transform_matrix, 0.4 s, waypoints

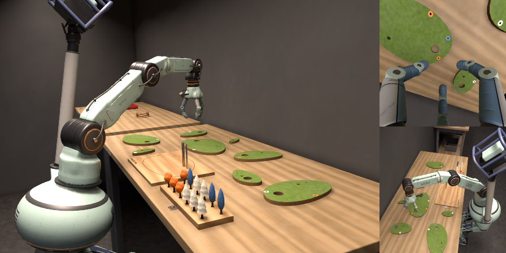R 542 315 124, 0 0 -100, 6 100 0, 64, tips 0 -40 147, 35 20 146, -35 20 146. Base. Camera -147 -1255 397, 38 91 -19, 92 -39 -4
matrix: -0.998 0.061 -0.004 0.542 0.061 0.998 -0.003 0.315 0.003 -0.004 -1.000 0.124; gripper: 0.064; thumb: 0.000 -0.040 0.147; index: 0.035 0.020 0.146; middle: -0.035 0.020 0.146
base: 0.000 0.000 0.000

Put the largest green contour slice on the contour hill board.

matrix: -0.998 0.061 -0.004 0.535 0.061 0.998 -0.004 0.317 0.004 -0.004 -1.000 0.037; gripper: 0.065; thumb: 0.000 -0.041 0.147; index: 0.035 0.020 0.147; middle: -0.035 0.020 0.147
